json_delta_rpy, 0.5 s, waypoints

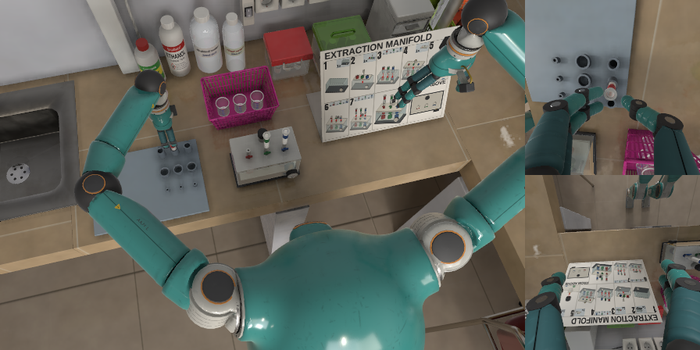R 386 -334 386, 0 1 -100, 0 100 1, 126, tips 0 -75 146, 12 74 147, -12 74 147. L 577 299 107, -5 2 -100, 100 0 -5, 24, tips 0 21 145, 12 -20 147, -12 -20 146. Base. Camera -47 169 1156, 38 -10 -92, -23 -97 1

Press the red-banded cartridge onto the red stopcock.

{"right": {"position": {"x": -0.1, "y": 0.2, "z": -0.1}, "rotation": {"roll": -0.5, "pitch": -0.2, "yaw": 0.1}}, "left": {"position": {"x": -0.6, "y": 0.7, "z": -28.8}, "rotation": {"roll": 0.4, "pitch": 0.7, "yaw": 0.0}, "thumb": {"thumb_x": 0.0, "thumb_y": 0.2, "thumb_z": 0.1}, "index": {"index_x": 0.0, "index_y": 0.1, "index_z": 0.1}, "middle": {"middle_x": 0.0, "middle_y": 0.0, "middle_z": -0.2}}, "base": {"forward": 0.1, "left": -0.1, "turn_left": 0.0}}
